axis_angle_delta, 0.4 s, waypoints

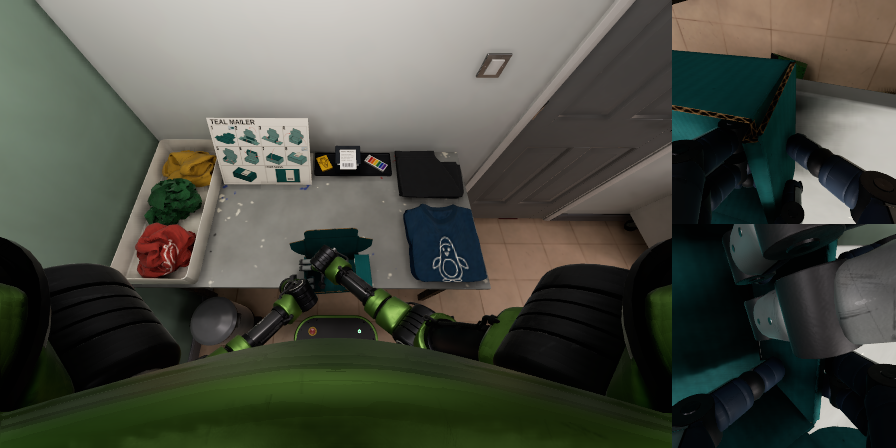R 365 112 45, 15 60 -78, -9 80 60, 10, tips 0 -8 144, 12 17 146, -12 20 146. L 308 121 42, 38 -22 -90, 6 98 -21, 8, tips 0 10 144, 12 -15 146, -12 -14 147. Base. Head 0 65. Camera 93 1 1021, 43 0 -91, 0 -100 0

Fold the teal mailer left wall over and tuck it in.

right position: 0.0 0.0 0.0; gripper: 0.0; thumb: 0.0 0.6 -0.3; index: 0.0 -0.7 -0.2; middle: 0.0 -0.5 -0.1
left position: 0.1 0.3 3.4; rotation: -0.30 0.95 -0.07 7.2; gripper: 2.4; thumb: 0.0 1.1 0.2; index: 0.0 -0.5 0.1; middle: 0.0 -0.7 0.0
base: 0.0 0.0 0.0
head: 0.0 -0.1
